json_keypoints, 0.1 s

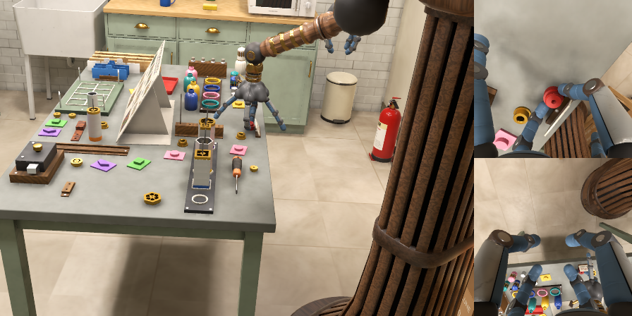R 603 -347 307, 0 0 -100, 0 100 0, 69, tips 0 -45 179, 44 0 179, 0 44 179, -44 0 179. L 700 0 24, 0 0 -100, 60 -80 0, 32, tips 0 26 178, 135 0 166, -1 -25 178, -133 0 168. Base. Camera -679 1238 872, 67 -57 -48, -62 -78 6
{"right": {"points": [603.6, -346.7, 427.4, 603.4, -391.2, 307.3, 603.4, -302.0, 307.4], "thumb": [0.0, -44.5, 179.2], "index": [44.4, 0.0, 178.8], "middle": [0.0, 44.3, 178.8], "ring": [-44.3, 0.0, 178.8]}, "left": {"points": [699.7, 0.9, 143.5, 715.2, -20.3, 23.6, 684.4, 21.1, 23.4], "thumb": [0.0, 26.2, 178.1], "index": [135.3, 0.0, 165.6], "middle": [-0.9, -25.0, 177.7], "ring": [-132.8, 0.1, 168.1]}, "base": [0.0, 0.0, 0.000]}

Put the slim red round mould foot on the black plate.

{"right": {"points": [603.3, -346.5, 427.5, 603.3, -391.0, 307.5, 603.3, -302.0, 307.5], "index": [44.5, 0.0, 179.1], "middle": [0.0, 45.0, 179.0], "ring": [-45.0, 0.0, 179.1]}, "left": {"points": [700.1, 0.7, 143.4, 711.1, -14.6, 23.5, 689.2, 15.0, 23.3], "thumb": [0.0, 13.4, 171.8], "index": [127.2, 0.0, 170.7], "middle": [0.0, -7.9, 168.5], "ring": [-125.0, 0.1, 173.0]}}
